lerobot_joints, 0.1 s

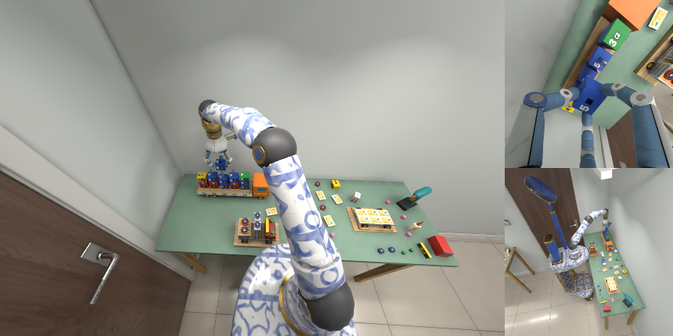R joints -26 45 18 62 -13 75 -140, 532 332 244, -2 -1 -100, -100 -4 2, 40, tips 0 -24 144, 28 13 146, -27 12 145. Torso joints 578. Base. Camera 18 156 800, 66 4 -75, 6 -100 0
{"j1.pos": -25.6, "j2.pos": 45.4, "j3.pos": 18.1, "j4.pos": 62.3, "j5.pos": -12.9, "j6.pos": 75.1, "j7.pos": -140.1, "grip.pos": 28, "thumb_x.pos": 0.0, "thumb_y.pos": -24.3, "thumb_z.pos": 144.1, "index_x.pos": 27.7, "index_y.pos": 12.9, "index_z.pos": 145.8, "middle_x.pos": -26.8, "middle_y.pos": 11.7, "middle_z.pos": 145.4, "t1.pos": 577.8, "forward.pos": 0.0, "left.pos": 0.0, "turn_left.pos": 0.0}

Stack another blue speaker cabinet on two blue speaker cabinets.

{"j1.pos": -26.3, "j2.pos": 45.4, "j3.pos": 16.6, "j4.pos": 62.9, "j5.pos": -11.9, "j6.pos": 74.3, "j7.pos": -140.6, "grip.pos": 18, "thumb_x.pos": 0.0, "thumb_y.pos": -19.6, "thumb_z.pos": 141.9, "index_x.pos": 10.7, "index_y.pos": 8.6, "index_z.pos": 140.5, "middle_x.pos": -9.9, "middle_y.pos": 8.6, "middle_z.pos": 139.4, "t1.pos": 578.1, "forward.pos": 0.0, "left.pos": 0.0, "turn_left.pos": 0.0}
